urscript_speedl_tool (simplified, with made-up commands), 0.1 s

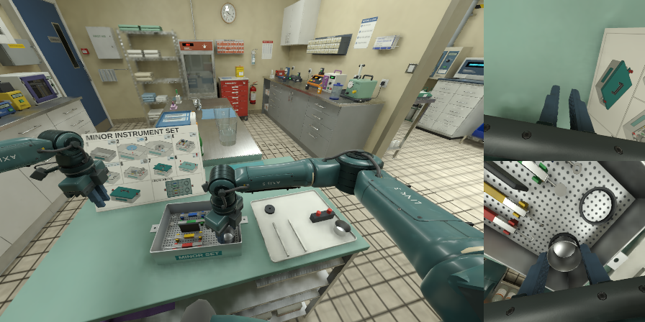R -46 457 286, 0 100 1, 56 0 83, 46. L -446 394 357, 0 100 1, -11 -1 99, 16. Base. Camera 517, 0 56 83, 100 0 0

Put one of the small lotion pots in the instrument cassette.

right: speedl(in_tool([0.000, 0.000, 0.000, 0.00, 0.00, 0.00]), a=5)
right: rq_move(113)
left: speedl(in_tool([0.000, 0.000, 0.000, 0.00, 0.00, 0.00]), a=5)
left: rq_move(219)
set_base([0.000, 0.000, 0.00])
